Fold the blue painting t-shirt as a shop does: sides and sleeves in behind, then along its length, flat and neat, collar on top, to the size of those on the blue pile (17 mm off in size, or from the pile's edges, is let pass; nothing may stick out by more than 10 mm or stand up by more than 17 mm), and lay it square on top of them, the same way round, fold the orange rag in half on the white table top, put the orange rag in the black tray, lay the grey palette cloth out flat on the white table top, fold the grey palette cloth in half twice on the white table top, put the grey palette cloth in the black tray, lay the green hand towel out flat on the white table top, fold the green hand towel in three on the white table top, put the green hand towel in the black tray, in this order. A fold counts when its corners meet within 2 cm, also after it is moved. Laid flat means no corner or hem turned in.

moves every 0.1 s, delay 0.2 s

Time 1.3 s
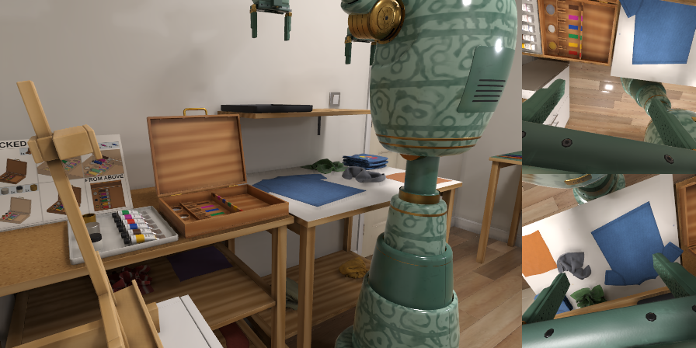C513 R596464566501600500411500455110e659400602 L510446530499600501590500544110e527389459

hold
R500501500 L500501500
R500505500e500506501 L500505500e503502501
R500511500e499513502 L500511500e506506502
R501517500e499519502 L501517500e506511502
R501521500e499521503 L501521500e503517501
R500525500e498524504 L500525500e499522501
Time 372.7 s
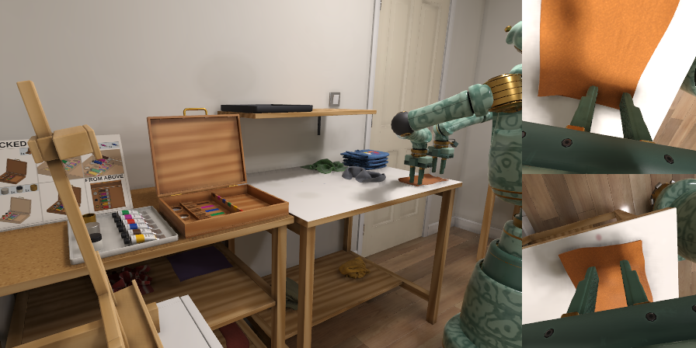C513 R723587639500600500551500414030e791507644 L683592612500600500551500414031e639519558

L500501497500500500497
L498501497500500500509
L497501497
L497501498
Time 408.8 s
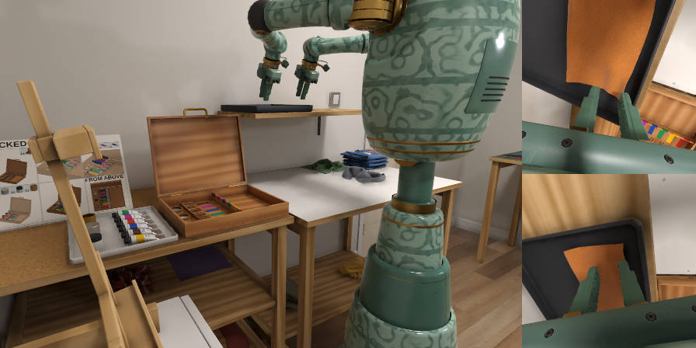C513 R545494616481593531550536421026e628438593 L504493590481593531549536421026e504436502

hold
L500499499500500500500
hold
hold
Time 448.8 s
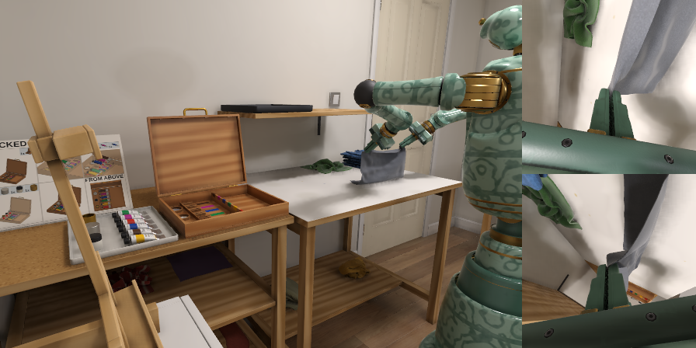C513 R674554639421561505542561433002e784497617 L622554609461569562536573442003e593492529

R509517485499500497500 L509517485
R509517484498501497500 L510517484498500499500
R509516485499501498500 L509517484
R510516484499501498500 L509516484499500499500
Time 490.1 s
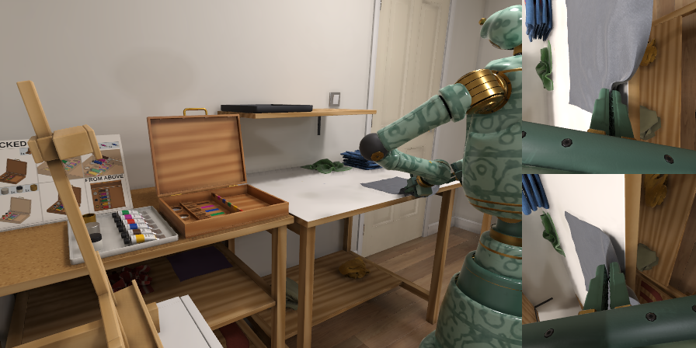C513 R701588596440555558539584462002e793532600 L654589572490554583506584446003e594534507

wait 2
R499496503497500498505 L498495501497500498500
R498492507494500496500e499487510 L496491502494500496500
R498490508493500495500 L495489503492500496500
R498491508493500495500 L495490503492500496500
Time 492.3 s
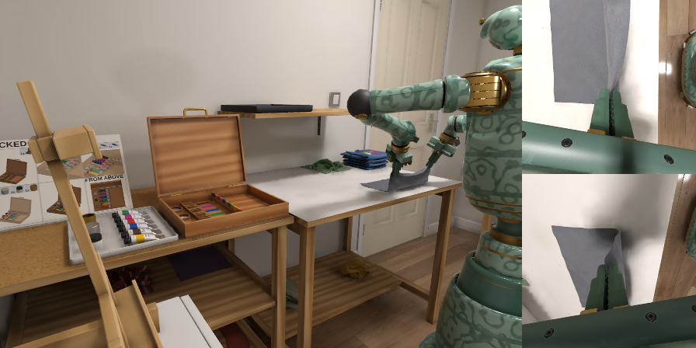C513 R696573612464591519560539430002e786508614 L644573580514588545527541413003e584499514

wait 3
L500500499
hold
L500500500
L500500500
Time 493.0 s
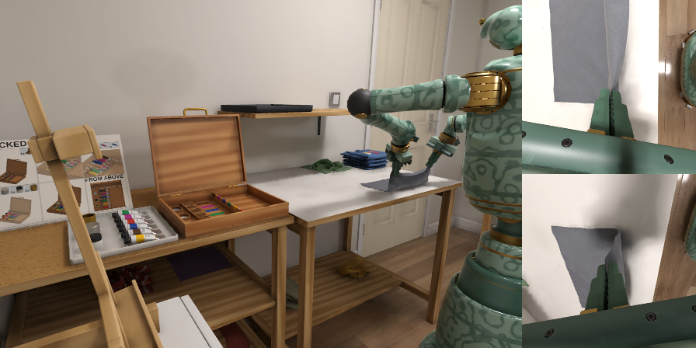C513 R696573612464591519560538430002e785508614 L644573580514588545527540413003e583499514

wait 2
B501500500
B505500500
B511500500
B516500500
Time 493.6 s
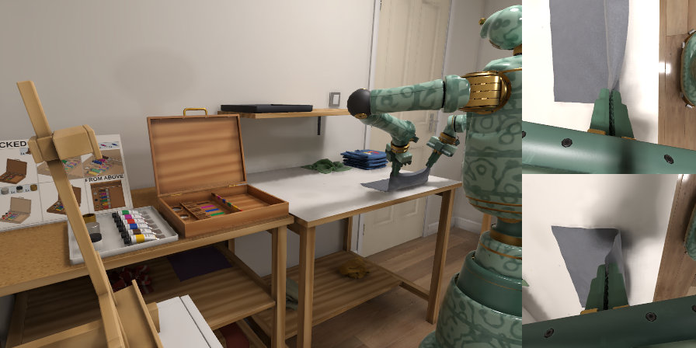C513 R696573612464591519560539430002e785508614 L644573580513588545527541413003e583499514

B520500500
B522500500
B524500500
B524500500
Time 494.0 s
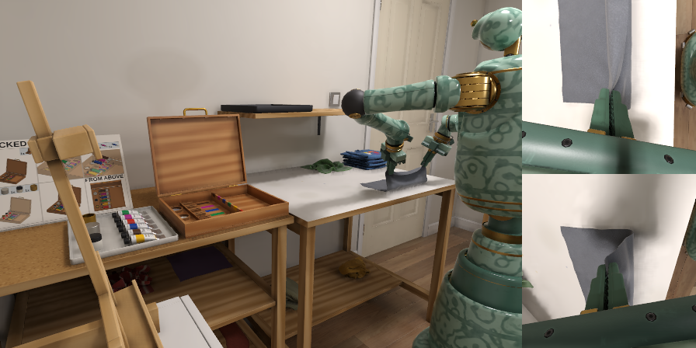C513 R692573618464591519560538430002e782508620 L640573587514588545527540413003e580499519

B524500500
B521500500
B518500500
B513500500
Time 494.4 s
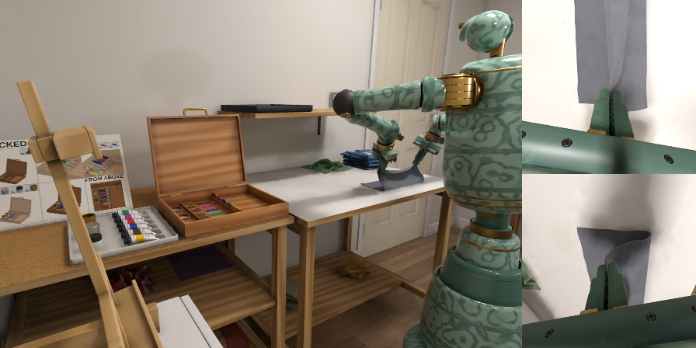C513 R686573627464591519560538430002e777508628 L635573595514588545527540413003e575499528

B508500500
hold
hold
hold
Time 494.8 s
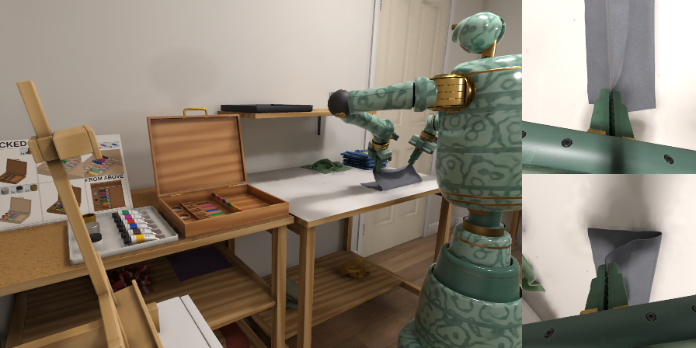C513 R684573631464591519560538430002e774508634 L632573600514588545527540413003e572499533

hold
hold
hold
hold
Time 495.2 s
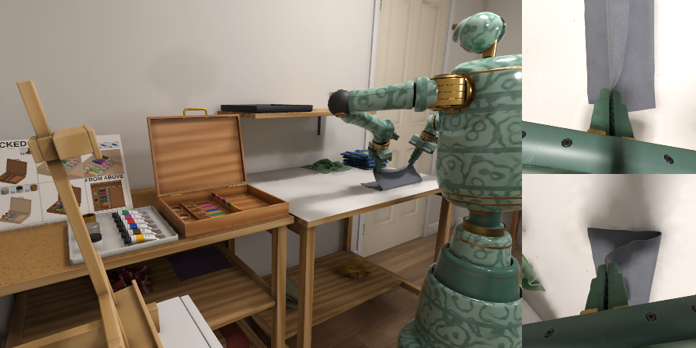C513 R684573631464591519560538430002e774508634 L632573599514588545527540413003e572499533

R499502502496500498500 L499502501496500498500
R498504504492500495500 L498504504492500495500
R497504505491500494500 L497504505491500494500
R497503504491500494500 L497504505491500494500
R497503503491500495500 L497504504491500495500
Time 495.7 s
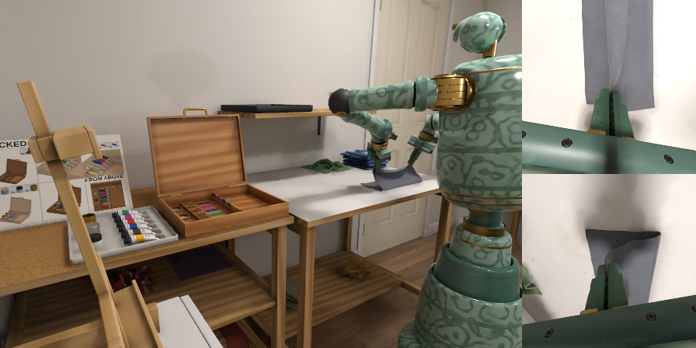C513 R684574632467593514561532428002e772507634 L632574600516590540528535411003e572498534

R497504504491500495500 L497503504491500495500
R497504505491500495500 L498503504491500494500
R498504505491500494500 L498503504491500494500
R498503504491500494500 L497503504491500494500
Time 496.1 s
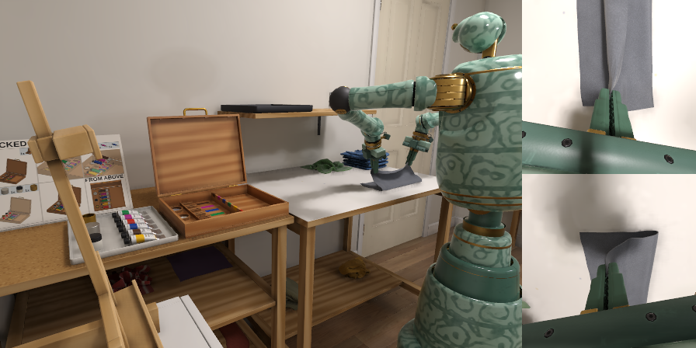C513 R682576634475597501563517424002e767506636 L631576602524593528530520407003e573496537

R497503504491501494500 L497504504491500495500
R497505504491501495500 L498506504491500495500
R498508504492500495500 L498507504491500495500
R498509504492500495500 L498508504492499495500
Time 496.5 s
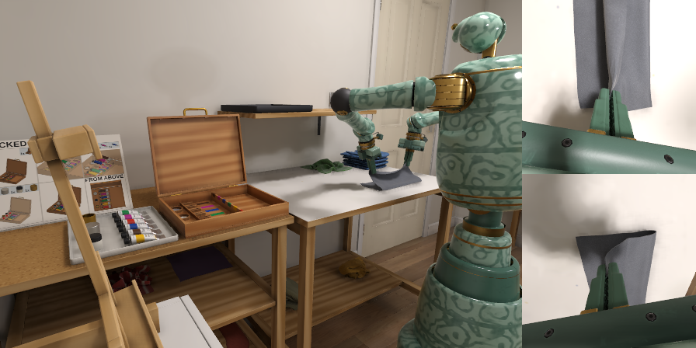C513 R681577636484598488564501423002e760506638 L629577604532593515531504405003e575498540

R498509505492500495500 L497508504492499495500
R497508505492500495500 L497508504492500495500
R497508504492500495500 L497508504491500495500
R498508504492500495500 L498508505492500495500
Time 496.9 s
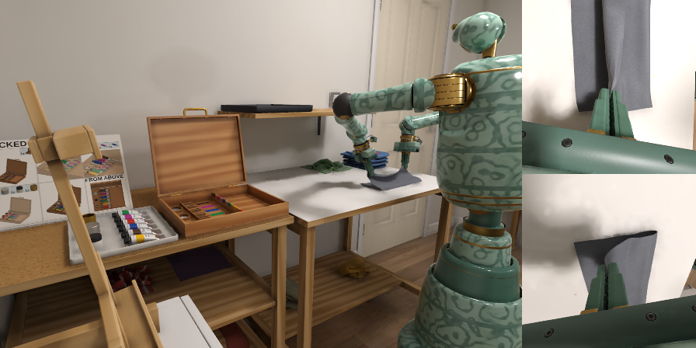C513 R680581638491597476563487424002e754508639 L628581606540592503532490406003e578502544

R498508504492500495500 L497508504492500495500
R499505502495500497500 L498505503
hold
hold
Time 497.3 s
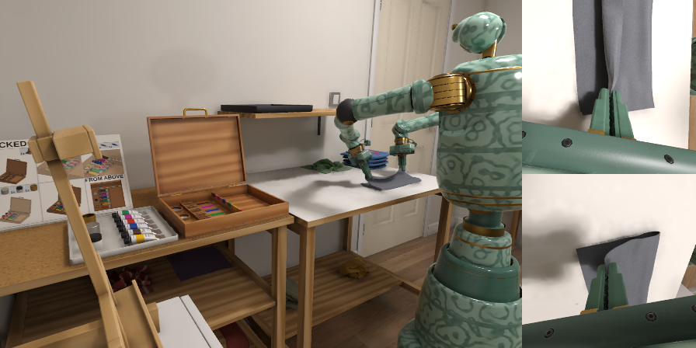C513 R678585640498593464562473426002e745510639 L627585608547588492530476408003e583508548

hold
hold
hold
R500499500
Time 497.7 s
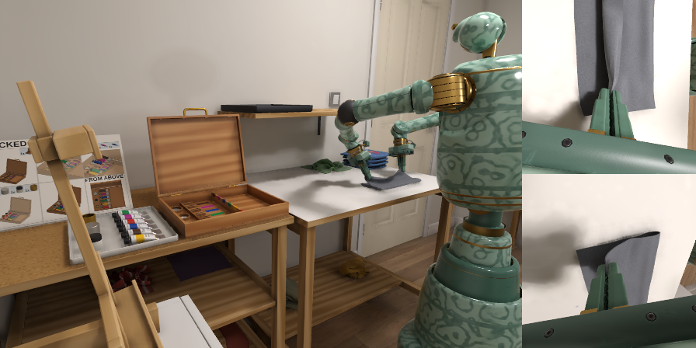C513 R678585640499593463561471427002e744511639 L627585608547588491530475408003e584508549

R500500500500500499500 L500500499499500500500
R500503501498500498500 L499502500498500499500
R500506502497500498500 L499505500497500498500
R500507502497500498500 L498507501497500498500
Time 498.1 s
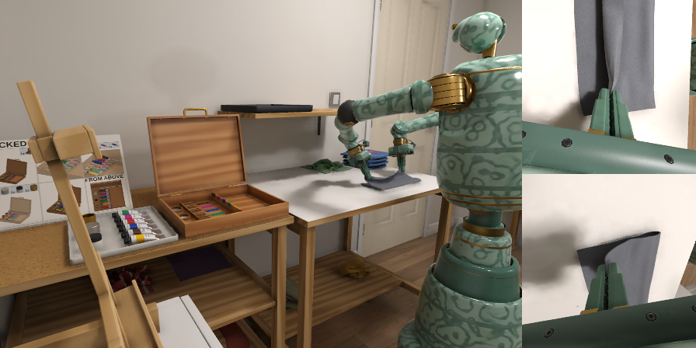C513 R678585640499593463561471427002e744511639 L627585608547588491530474408003e584508549

R500507502497500498500 L498507501496500498500
R500507501496500498500 L498506501496500498500
R500507502496500498500 L498506501497500498500
R500507502497500498500 L498506501497500498500
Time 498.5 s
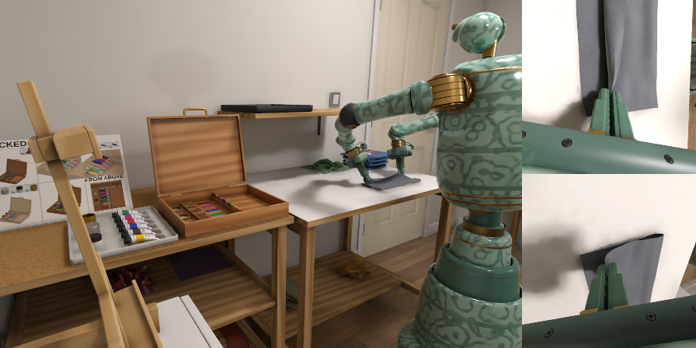C513 R678588641502591458560465428002e740513638 L626588609550585486529469410003e587511551

R499506502498500498500 L498506501497500498500e509511504
R500504501 Le506508502
hold
R501499499500500500500
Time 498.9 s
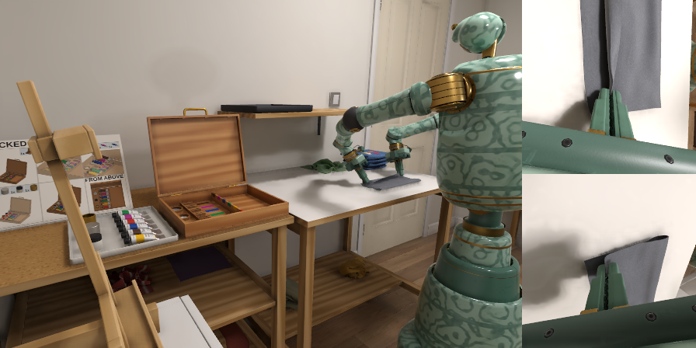C513 R678591642505588454559460430002e735515637 L625591609553583482528463411003e591515553

hold
hold
hold
hold
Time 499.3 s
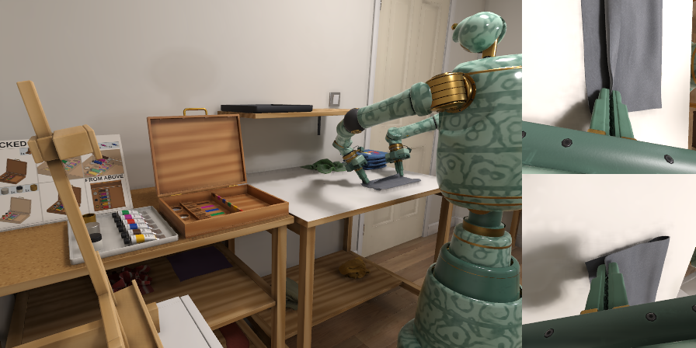C513 R678591642505588453559460430002e735515636 L625591609553583482528463411003e591516553

R500499501500500500514 L499499500500500501513
R499498502501500501500 L499499501501500501500e498502497
R499498501502500501500 L500498501502500501500e497503496
R499498501503500501500 L500498501502500501500e497502496
R497498504504500502500 L498498504504500502500e497500497
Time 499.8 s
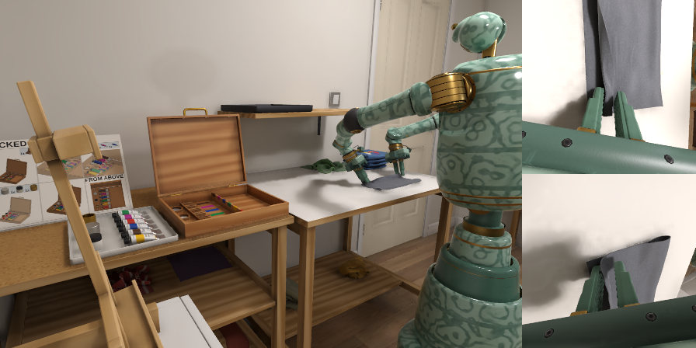C513 R678591642505589454559460430016e735515637 L625591610552583483528464411016e591516553

R496499507504500503500 L496499507505500503500
R495500508505500503500 L495499508505500503500
R496500507505500503500 L495500508505500503500
R495499508505500503500 L495500508505500503500
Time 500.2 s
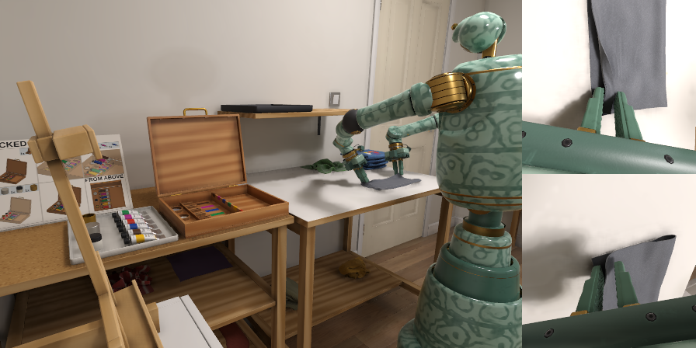C513 R677591644502591458560466428016e736515637 L624590611550586487529469409016e590516552

R495499508505500503500 L495500508505500503500
R495500508505500504500 L495500508505500503500
R496499507505500504500 L495499507505500504500
R498491504507500504500 L498492504507500504500
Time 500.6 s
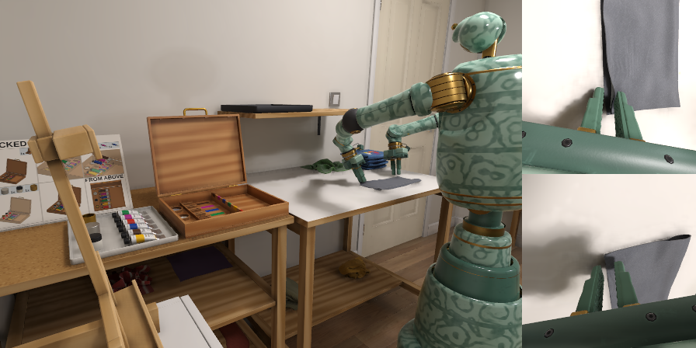C513 R674591648498594465562474426016e737514637 L621590615546588493530477408016e589516552

R500482500508500504500 L500484500508500505500
R501478498508500505500e521484505 L501480497508500505500
R501480497507500505500 L502480497507500504500
R501488498504500503500 L501488498505500502500
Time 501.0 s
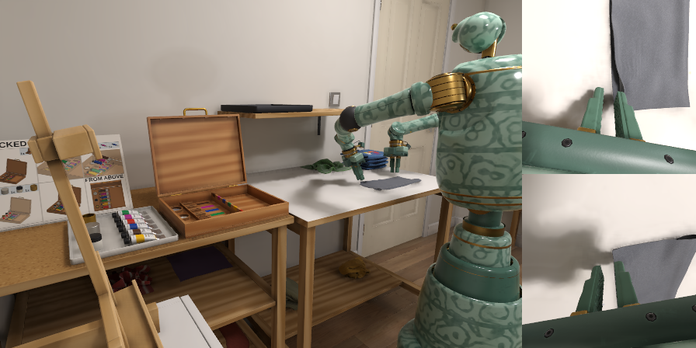C513 R673587650492596474563485424016e742512638 L620587617540591502531488406016e586513549

hold
R500499500500500500500 L500500500500500500500
hold
L501499500
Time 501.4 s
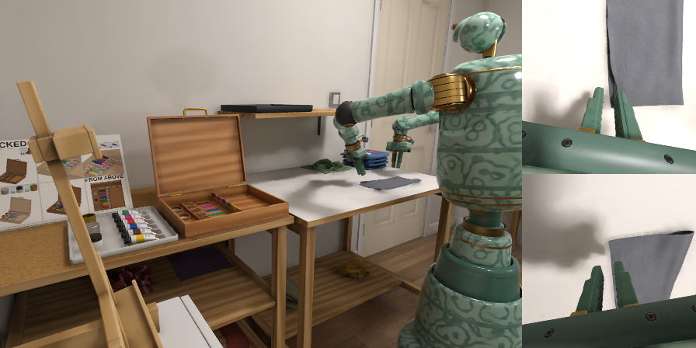C513 R674582649488597481563493423016e747508639 L620582616537593509532496405016e581509545

hold
hold
L500499500
hold
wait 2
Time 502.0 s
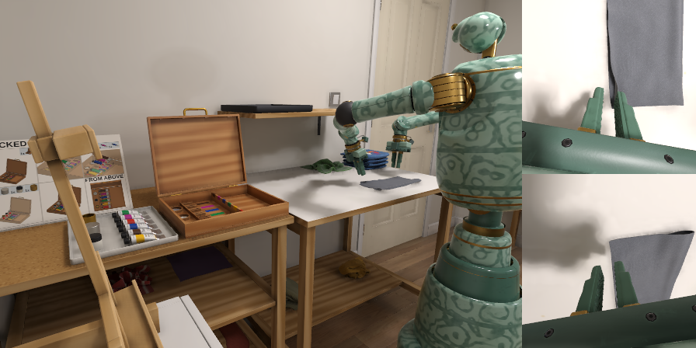C513 R674582649488597481563493423016e747508639 L621582616537593508532496405016e581509546

L502501495499497505484
L503503491497494511500
L504504489497492513500
L504504488497492513500
L504504488497492513500e505484510
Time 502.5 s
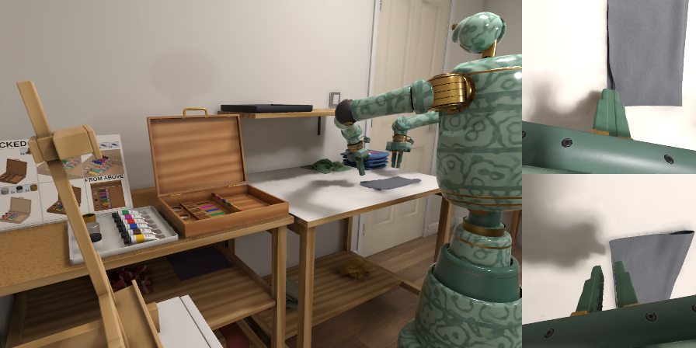C513 R674582649488597481563493423016e747508639 L621583615529595508536497407000e581507546

L504503489497493513500e508484513
L504503489496493513500
L503504489497493512500
L502508492498495508500
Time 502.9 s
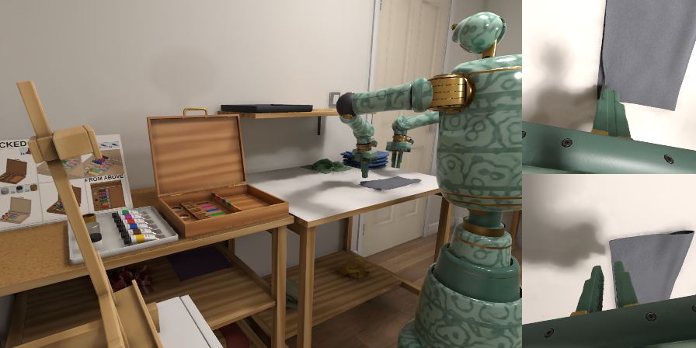C513 R674582649488597481563493423016e747508639 L623584610510599506547501412000e583500550

L501512497
L501515499
L499515500
L498509503
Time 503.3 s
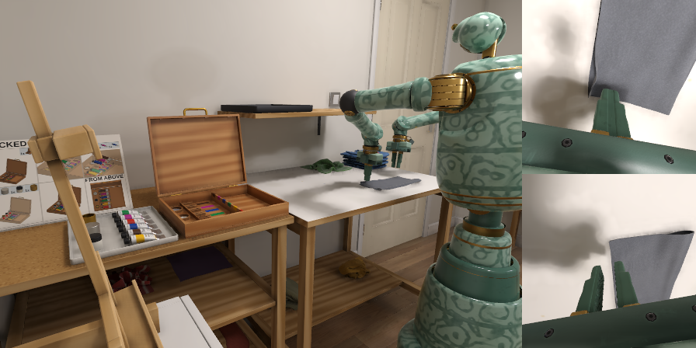C513 R674582649488597481563493423016e747508639 L624588607498600503553504415000e587499554

L496503506
L495500508
L495500508
L496500508
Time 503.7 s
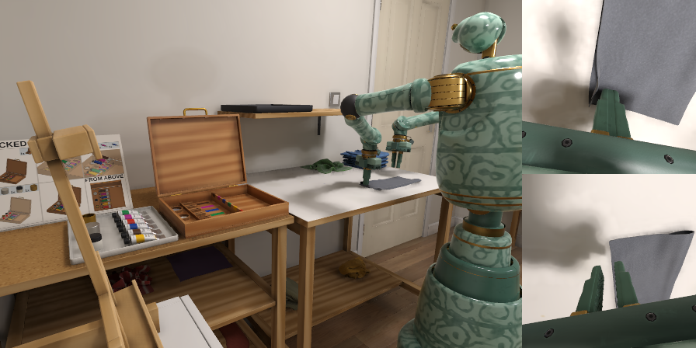C513 R674582649488597481563493423016e747508639 L623592608498600503553503415000e588503555

L496500508
L497501505
L498502502
hold
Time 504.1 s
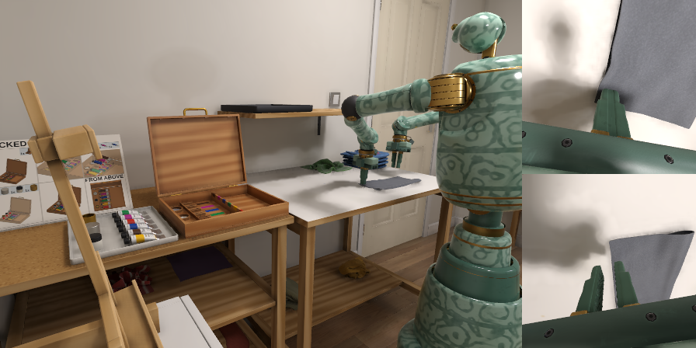C513 R674582649488597481563493423016e747508639 L621593612498600503553503415000e589504556

L500502500
hold
hold
hold
hold
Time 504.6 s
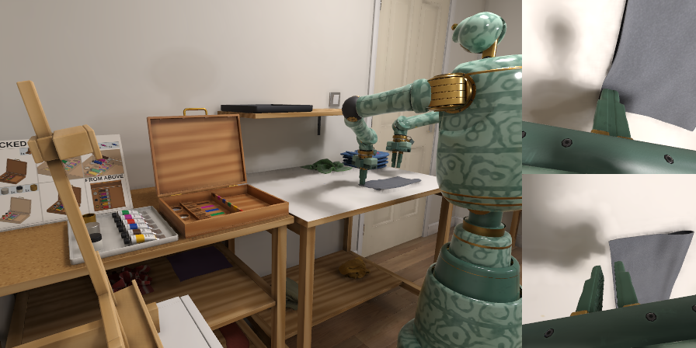C513 R674582649488597481563493423016e747508639 L621593613498600503553503415000e590504556

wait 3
R500497500500500500520 L500487500500500500536
R498495499500499500500 L500475499500499500500
R492496494501493500500 L502479495501493500500
R485499488502487501500 L504490491501486500500
R481500486502484501500 L504497489501483500500
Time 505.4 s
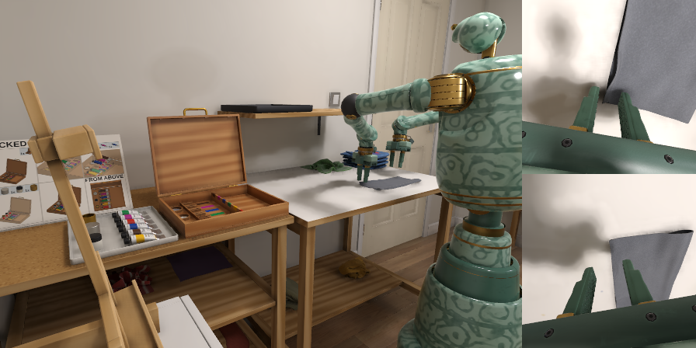C513 R673581649488597481564493423036e747508639 L620588613498600503553503415037e588501555

R480500486502484501500 L505498489501483500500e498491499
R480500486502484501500 L506498489501483499500e498491499
R481500486502484501500 L505498489501483499500
R481500486502484501500 L505498489501482500500
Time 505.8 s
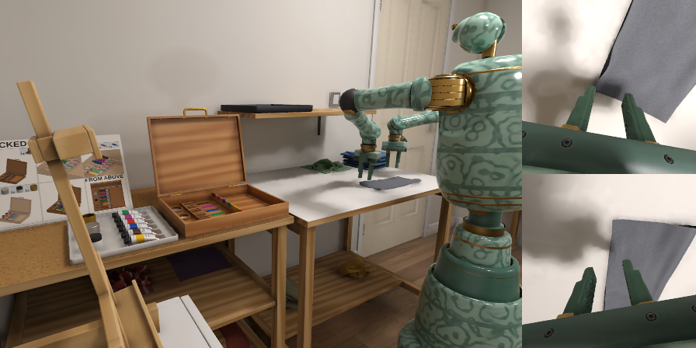C513 R666581644491598481579495438036e740509639 L622586609497600504571505430036e587497554

R481500487502484501500 L505498489500482500500
R481500487502485501500 L505497489500483500500
R480500486503484501500 L505498489501483500500
R480500486503484501500 L505498489501483500500
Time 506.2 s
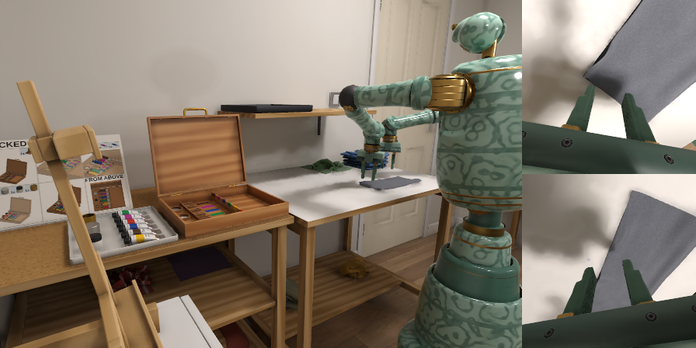C513 R658581638494598482591498459036e731510638 L624585604497600504587505451036e586494554

R480500486502484501500 L505498489501482500500
R480500487502484501500 L505498489501482500500
R481500487502484501500 L505498489501483499500
R481500486502484502500 L505497489501483499500
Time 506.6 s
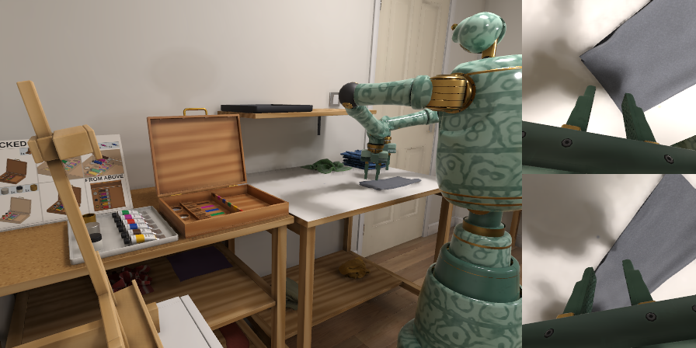C513 R649581632497599484598500482036e722511635 L627584600496600505597505475036e585492553

R480500486502484502500 L505497489500482500500
R480500486502485501500 L506498489500482500500
R481500486502484501500 L506498489501483500500
R481500487502484501500 L504498489501483500500
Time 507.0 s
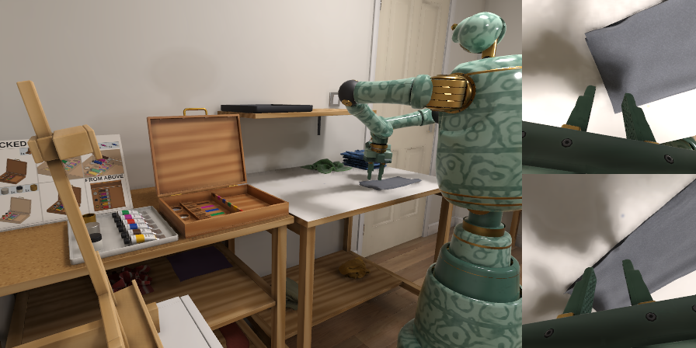C513 R641582626498599486600503506036e713513631 L629583595495600505600505501036e585489553

R480500487502484501500e479498487 L505498489501483500500
R480500486502484501500 L506498489501483500500
R480499487503485501500 L505498489501483500500
R480500487503485502500 L505498489501482500500
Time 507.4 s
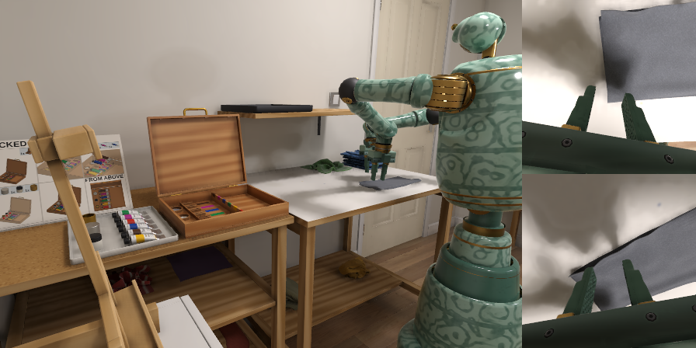C513 R632582621500599488596503529036e704513626 L631583590494600505596504526036e585487553

R482500487502485502500 L505498490501483500500
R487502488501490501500 L503501495500490500500
R492504490 L502504499
R494506492 L501506502
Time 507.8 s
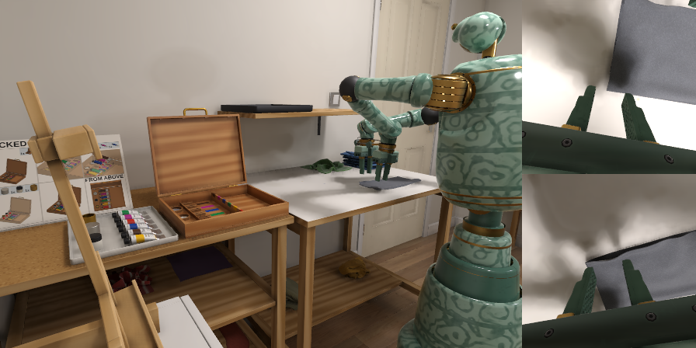C513 R624582615501600492586504550036e695514619 L633582586493600505586504550036e586486553

R495506491 L501505502
R495505491 L500505502
R496504491 L500505502
R497503495
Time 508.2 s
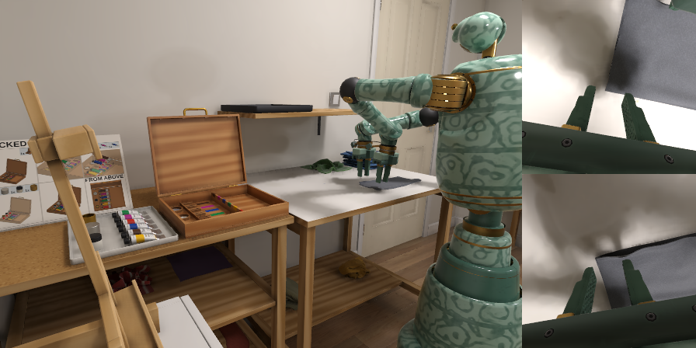C513 R621584611501600492585504553036e692515615 L633584586493600504585504553036e587487554

L501501500
hold
hold
R502504498501500499500 L502501498501500499500
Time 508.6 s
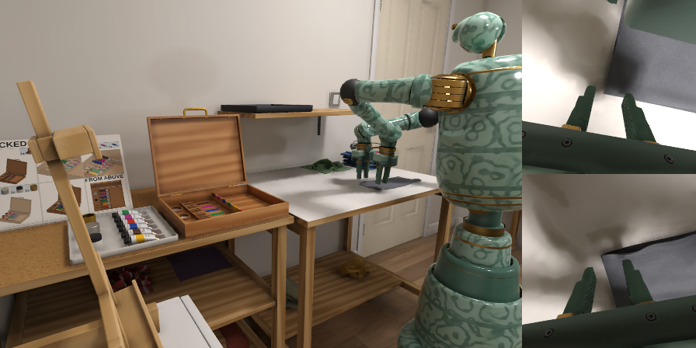C513 R619586609501600492585504553036e690516613 L633586587493600504585504552036e587489555

R503508496502500498500 L504503497502500497500
R504510495502500497500 L505504497502500497500
R504510496501500497500 L505504497501500497500
R504511496501500497500 L506504497501500497500
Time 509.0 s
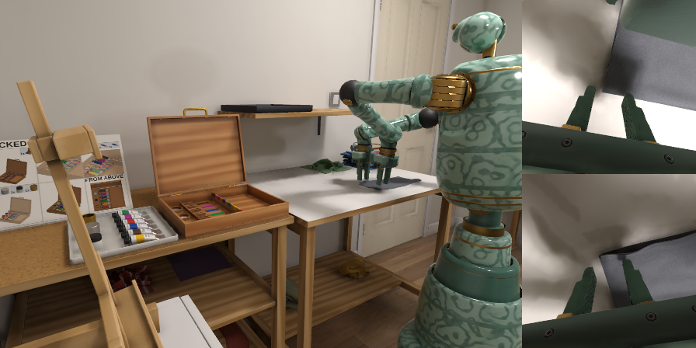C513 R620588608503600494585501553036e690517613 L634587586496600506585501553036e586490554

R503510497502500498500 L505503497502500498500
R500506500 L501502501
R498502505 L498502504
R496501507 L496502507
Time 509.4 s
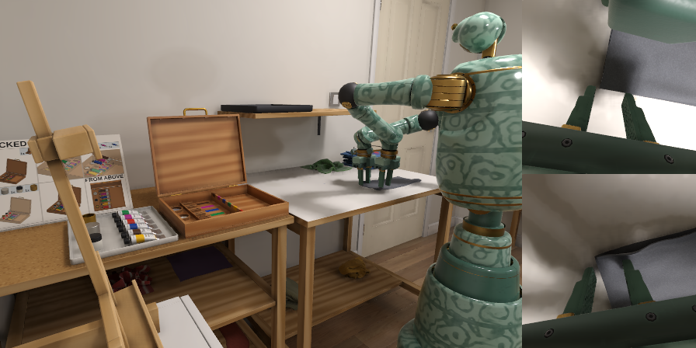C513 R622593607506600496585497553036e688519610 L636588585499600508585497553036e585492553

R496501507 L496503507
L498504504
R499500501 L500505501
R500501500 L500505500
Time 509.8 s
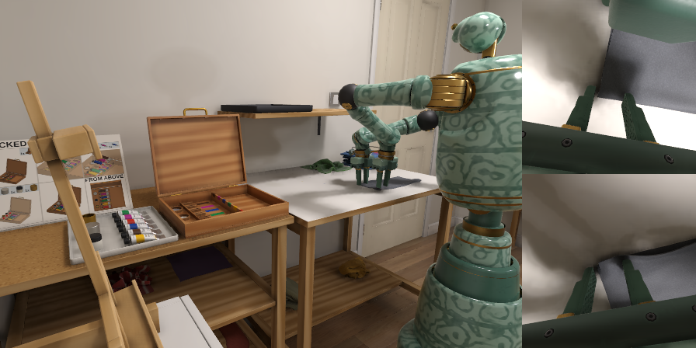C513 R620593609506600496585497553036e687519607 L635590588499600508585497553036e585493553

R500502500 L500506500
R500501500500500499500 L500506500
R500501500 L500506499
R500501500500500500500
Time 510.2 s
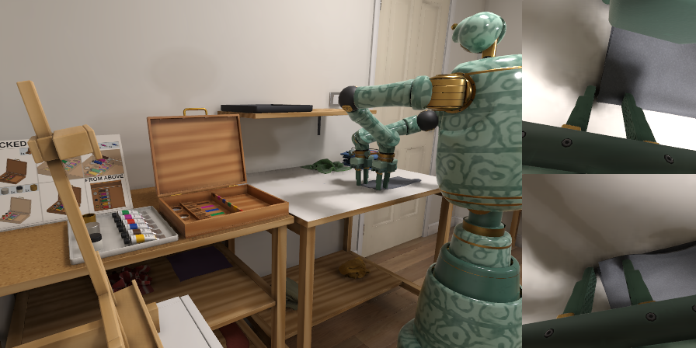C513 R620594610506600496585497553036e686519607 L635592588499600508585497553036e585495553

hold
hold
R501501500500500500497 L501500501500500500497
R502501501500500501500 L502500501
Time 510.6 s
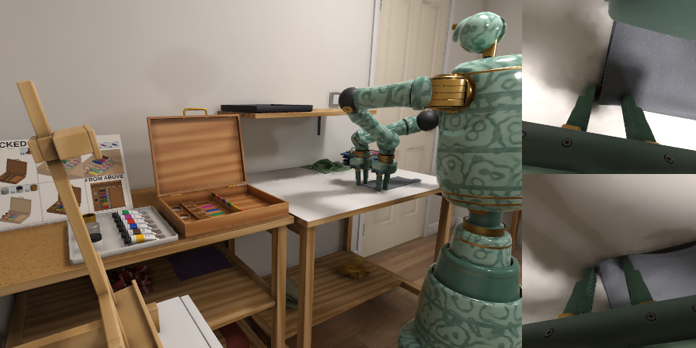C513 R620594610507600496585496553036e685519606 L635593588499600508585497553036e586496553

R503501501500500501497 L503500501500500500497
R503501502 L503500501
R503501502499500500497 L503500502500500500497
R504501502
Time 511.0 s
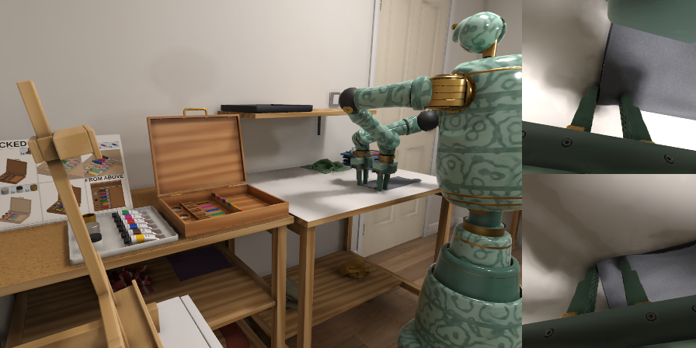C513 R620594610506600496585497553030e687519607 L635593589499600508585497553030e586496554

R504501502500500501497 L502500502499500500497
R504501502 L503500502
R503502502500500500497 L503500502500500501497
R503502502499500500500 L503501501
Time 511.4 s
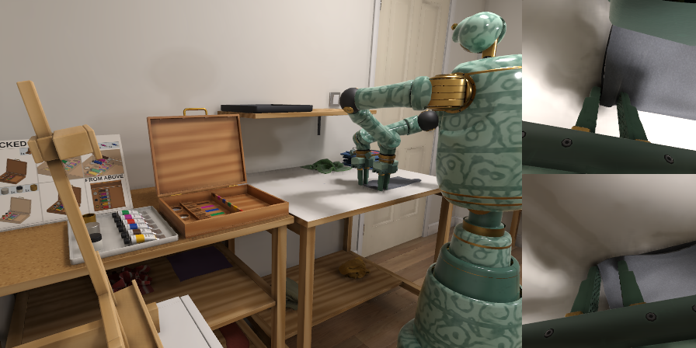C513 R621594610505600496585498553024e688519609 L636593589499600507585497553023e587497554

R503502502499500500497 L502501501500500501497
R504502502 L503501501
R503502502500500500497 L502501501500500500497
hold
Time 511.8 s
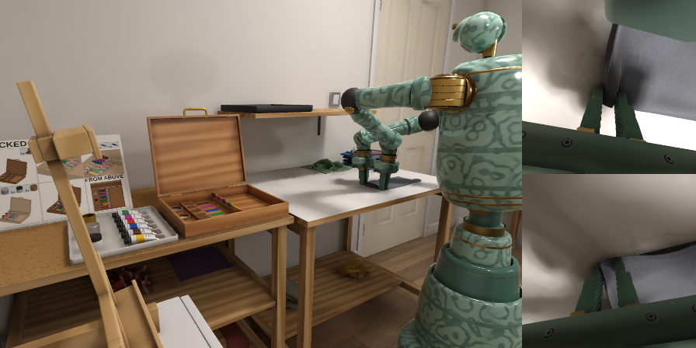C513 R622594611505600495585498553018e689520610 L637593590497600507585499553017e588497556

R502502501500500500497 L500501500500500500497
hold
R501502500500500500497 L500501500500500500497
R501502500500500500495
